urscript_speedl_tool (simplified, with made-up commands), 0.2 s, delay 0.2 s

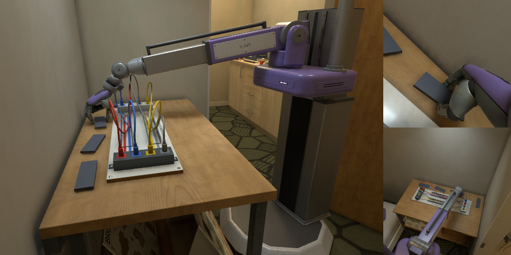R -394 346 1025, -1 100 0, -94 -1 -35, 38, tips 15 17 122, 24 70 123, 6 70 123, -8 29 69, -16 30 60. Base. Camera 349, 0 35 94, 100 0 0

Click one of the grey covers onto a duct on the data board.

speedl(in_tool([0.013, -0.010, -0.148, 0.00, 0.04, 0.00]), a=5)
rq_move(190)
set_thumb([0.000, 0.000, 0.000])
set_index([0.000, 0.000, 0.000])
set_middle([0.000, 0.000, 0.000])
set_ring([0.000, -0.002, -0.008])
set_little([0.000, 0.000, 0.000])
set_base([0.000, 0.000, 0.00])
